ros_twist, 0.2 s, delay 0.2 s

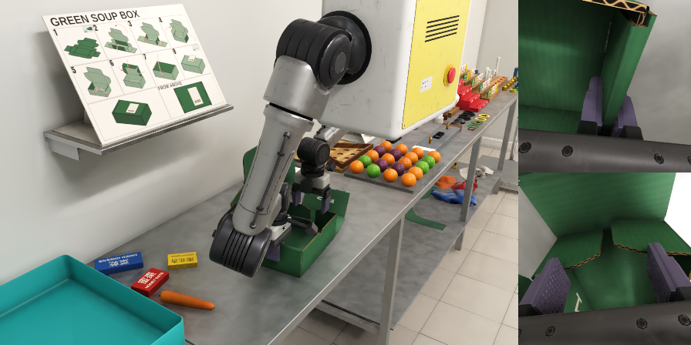R 303 -169 91, 1 0 -100, -98 -18 -1, 83. L 255 68 49, 0 0 -100, -18 98 0, 9. Base. Camera -441 942 763, 60 -70 -39, -76 -65 0

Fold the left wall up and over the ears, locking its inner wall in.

right_twist: {linear: {x: 0.000, y: 0.000, z: 0.000}, angular: {x: 0.00, y: 0.00, z: 0.00}}
right_gripper: {position: 0.085}
left_twist: {linear: {x: 0.003, y: 0.000, z: -0.045}, angular: {x: 0.02, y: 0.00, z: -0.04}}
left_gripper: {position: 0.008}
cmd_vel: {linear: {x: 0.000, y: 0.000}, angular: {z: 0.00}}
